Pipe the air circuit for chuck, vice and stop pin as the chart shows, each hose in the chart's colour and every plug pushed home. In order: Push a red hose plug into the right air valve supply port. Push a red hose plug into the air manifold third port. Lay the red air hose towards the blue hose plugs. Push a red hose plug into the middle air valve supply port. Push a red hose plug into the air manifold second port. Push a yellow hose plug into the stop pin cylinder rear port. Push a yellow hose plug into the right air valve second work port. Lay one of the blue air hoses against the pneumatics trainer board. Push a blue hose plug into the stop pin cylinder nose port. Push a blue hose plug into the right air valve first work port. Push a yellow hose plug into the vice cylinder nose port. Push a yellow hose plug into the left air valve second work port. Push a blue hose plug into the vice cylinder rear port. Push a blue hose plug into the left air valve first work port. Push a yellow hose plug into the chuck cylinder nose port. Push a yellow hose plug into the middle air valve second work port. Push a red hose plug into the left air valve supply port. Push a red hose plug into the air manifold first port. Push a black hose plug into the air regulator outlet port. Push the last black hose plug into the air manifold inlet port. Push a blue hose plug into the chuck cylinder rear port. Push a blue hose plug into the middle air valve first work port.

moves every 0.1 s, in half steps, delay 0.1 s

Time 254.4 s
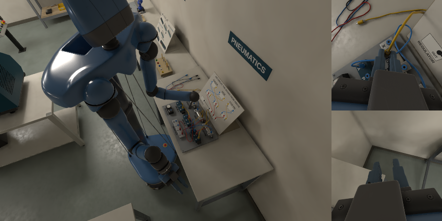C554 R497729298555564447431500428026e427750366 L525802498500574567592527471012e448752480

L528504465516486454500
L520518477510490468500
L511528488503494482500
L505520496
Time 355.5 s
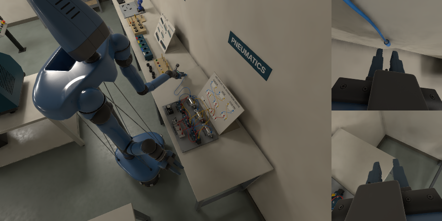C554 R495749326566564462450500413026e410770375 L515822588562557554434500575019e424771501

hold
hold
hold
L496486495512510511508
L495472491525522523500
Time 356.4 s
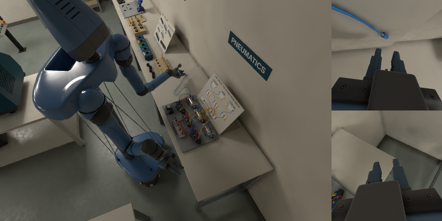C554 R495749326566564462450500413026e410770375 L514816586560559555464458584027e422771498

L499492498557554554500
L499494498557554554500
L499496498555554555500
L500498497555554555500
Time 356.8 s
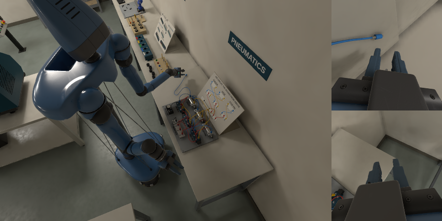C554 R495749326566564462450500413026e410770375 L514814585558559556521423560027e422771498

L502496499555554555500
L500498497555554555500
L499498498553554555500
L499500498553554555500
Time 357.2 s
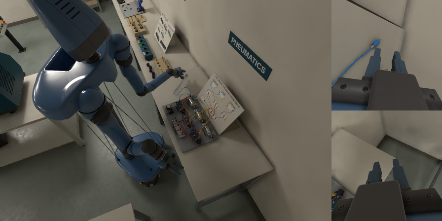C554 R495749326566564462450500413026e410770375 L514814585556560558570429507027e422771498

L500498500554556557500
L502498499554556557500
L502498499554554557500
L500500497552554558500
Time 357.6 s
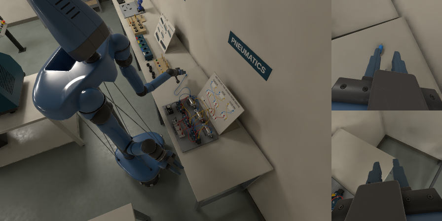C554 R495749326566564462450500413026e410770375 L514813585554560559583473452027e422771498

L500500497551554559500
L500498500552554558500
L499498498552554558500
L499500498551554559500
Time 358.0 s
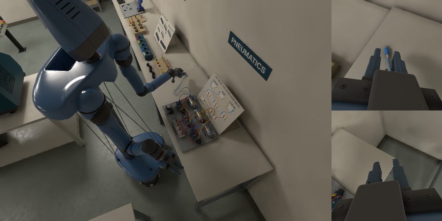C554 R495749326566564462450500413026e410770375 L514813584552560561554532422027e422771497

L502500499549554561500
L502500499549554561500
L499500498549554561500
L499500498549554561500
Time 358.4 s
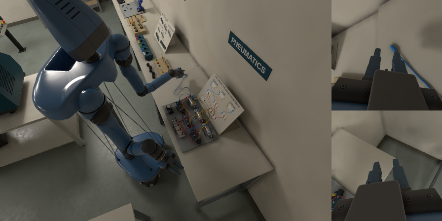C554 R495749326566564462450500413026e410770375 L514813584549560563496574432027e422771497

L499498498549554561500
L500498497548552562500
L502500499548552562500
L500502500548554562500
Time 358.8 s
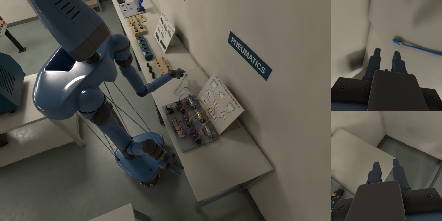C554 R495749326566564462450500413026e410770375 L514813583547560565439575475027e423771497

L500504500546554563500
L503506500546552563500
L503512503546552563500
L504520505544550560500
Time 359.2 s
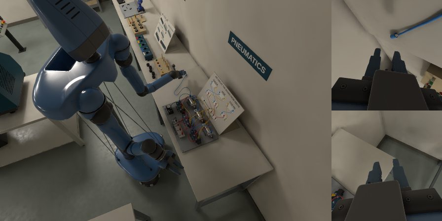C554 R495749326566564462450500413026e410770375 L514815583545559567411535528027e424771498

L505526506533536545500
L507528508521520527500
L504518505508510512500
hold
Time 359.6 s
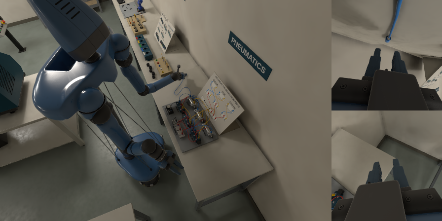C554 R495749326566564462450500413026e410770375 L516820585544557569415500553027e426771499

hold
hold
hold
hold
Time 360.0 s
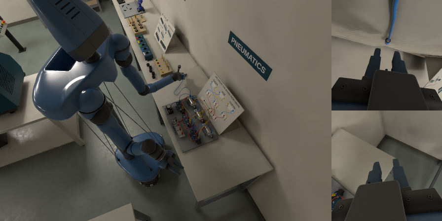C554 R495749326566564462450500413026e410770375 L516820585544558569416500554027e426771499

L502516511500500500492
L505530522
L506528516
L501522504
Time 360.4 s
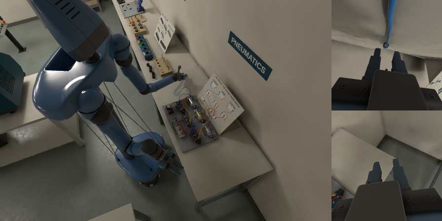C554 R495749326566564462450500413026e410770375 L516825588544558569416500554018e429770502

L498514501
L500508500
L504504499
L509502498
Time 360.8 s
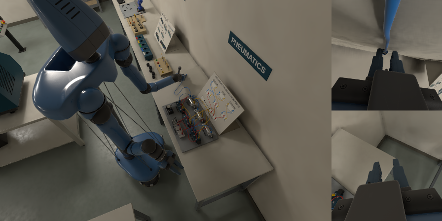C554 R495749326566564462450500413026e410770375 L517828588544558569416500554019e430770502

L511500498
L513500502
L511498507
L509498511
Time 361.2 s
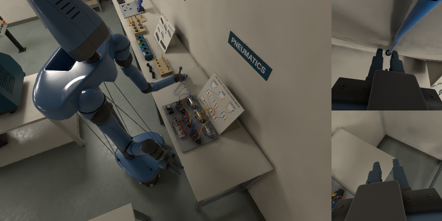C554 R495749326566564462450500413026e410770375 L519828589544558569416500554019e432769504

L505500515
L502502514
L499502511
L498504507
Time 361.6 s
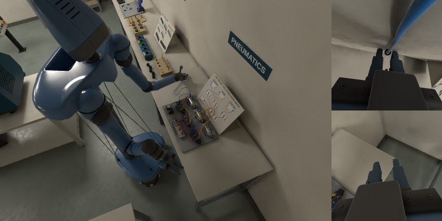C554 R495749326566564462450500413026e410770375 L520828591544558569416500554019e434768505

L498502501
hold
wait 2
L500502500500498500481
hold
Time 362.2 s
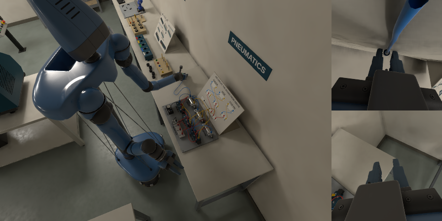C554 R495749326566564462450500413026e410770375 L520828592544557569415500553019e434768506

hold
hold
hold
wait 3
L497482497496500498500
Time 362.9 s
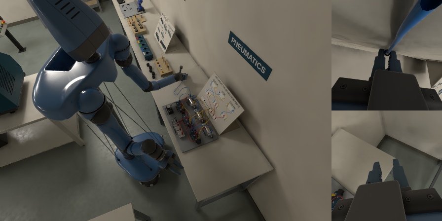C554 R495749326566564462450500413026e410770375 L520828591544557569415500553012e434768506

L498460491493498495500
L499438477488494489500
L496426461480490486500
L494424444473488481500
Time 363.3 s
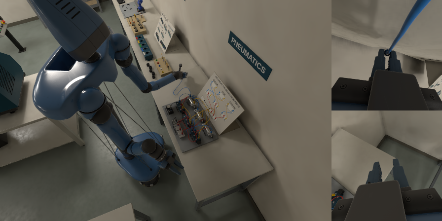C554 R495749326566564462450500413026e410770375 L519818588545560566414509550012e428770501

L495424430469486476500
L493428419464484476500
L494434410461480476500
L493442403458478475500
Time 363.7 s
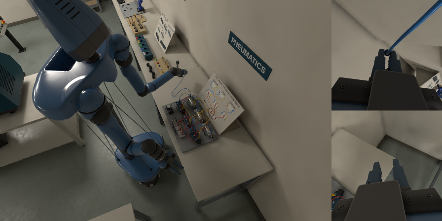C554 R495749326566564462450500413026e410770375 L518802571549567556413535534012e421772495

L492448399456478477500
L492456396455478478500
L493464393455476481500
L493474393454474484500
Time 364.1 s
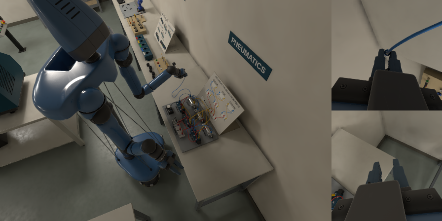C554 R495749326566564462450500413026e410770375 L516791548553574541418557504012e416772491

L493482393453474485500
L493486390454474487500
L492490389453474488500
L492496389452472491500
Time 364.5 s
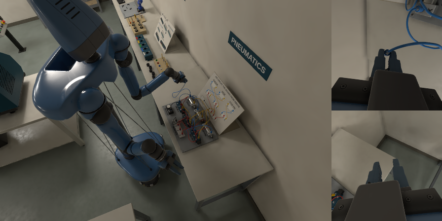C554 R495749326566564462450500413026e410770375 L515787524555579526427561468012e411772489

L492500389454472492500
L492502389454472495500
L492506389452472496500
L491510392453472498500
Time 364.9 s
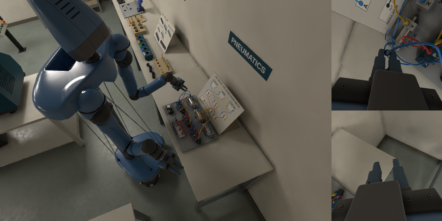C554 R495749326566564462450500413026e410770375 L513787499556582509441547434012e407772490

L491514392453472501500
L491522392452472502500
L492536396453472503500
L494560410460476505500
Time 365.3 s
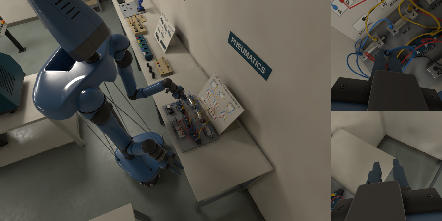C554 R495749326566564462450500413026e410770375 L511791475556583492459520411012e405772491

L495580430468482506500
L498572457481488503500
L498552483493494501500
L499528496
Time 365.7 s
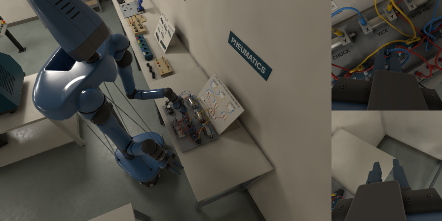C554 R495749326566565462450500413026e410770375 L510806462555582483469501405012e402771493

hold
hold
hold
hold
L510498505
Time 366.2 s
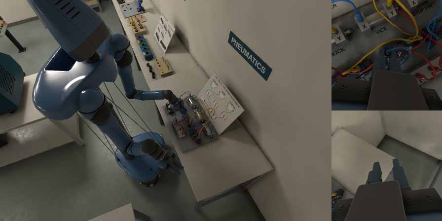C554 R495749326566564462450500413026e410770375 L510808462555582483470501405012e402771493

L518498511
L519502510
L515508508
L508514503
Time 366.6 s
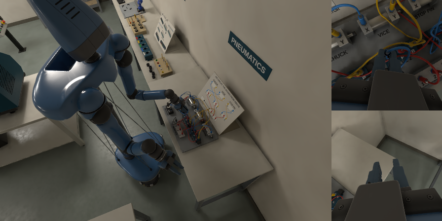C554 R495749326566564462450500413026e410770375 L514808464555582483470500405012e405772492

L501516502
L498514501
L498512501
L500506500
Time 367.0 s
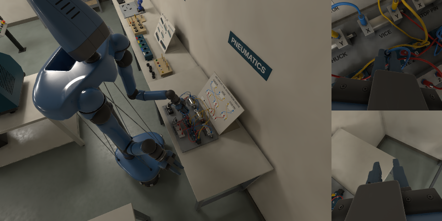C554 R495749326566564462450500413026e410770375 L514812465555582483470501405012e404772492

hold
hold
hold
L502504496
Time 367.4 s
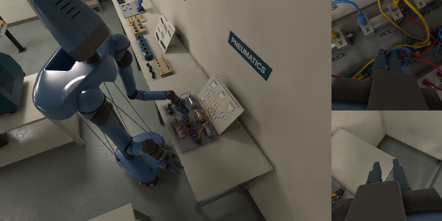C554 R495749326566564462450500413026e410770375 L514812465555582483470501405012e404772492

L501506492
L494504490
L488502489
L485500492
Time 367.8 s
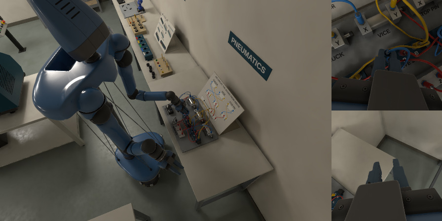C554 R495749326566564462450500413026e410770375 L514813463555582483470501405012e404772492

L484498493
L487498498
L491500502
hold
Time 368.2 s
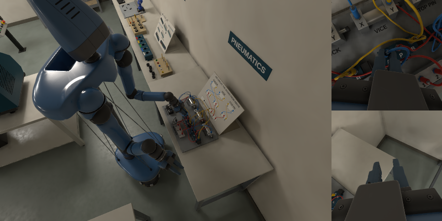C554 R495749326566564462450500413026e410770375 L511813462555582483470501405012e401771493

hold
hold
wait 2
L498504501
L498512501
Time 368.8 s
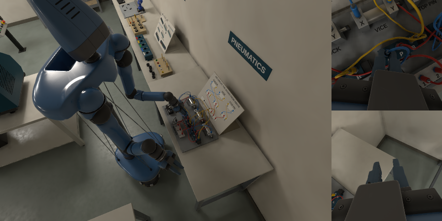C554 R495749326566564462450500413026e410770375 L510814462555582483470501405012e401771493

L500518500
L498522501
L498526501
L498528501
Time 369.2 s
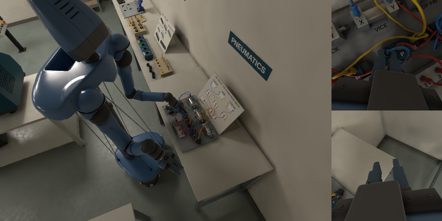C554 R494748326567564462450500413026e410770375 L510815462557581483470501405012e401771493

L498528501
hold
hold
L498510501500500506515
L498502501
